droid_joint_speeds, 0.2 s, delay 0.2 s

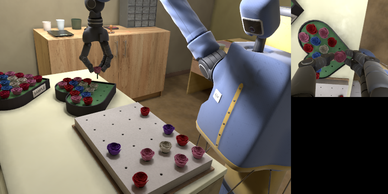R joints 150 35 -131 111 -74 43 -47, 660 -249 908, -1 -1 -100, -93 -36 1, 28, tips 0 -25 177, 15 25 178, -15 24 178. Torso joints 305. Base. Camera 750 730 1256, -28 -85 -44, -96 28 8

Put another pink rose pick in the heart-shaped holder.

[-0.05, 0.03, -0.01, 0.06, 0.07, -0.08, 0.07, 0.92, 0.000, 0.000, 0.000, 0.000, 0.000, 0.000, 0.000, 0.000, 0.000, -0.004, 0.000, 0.000, 0.00]
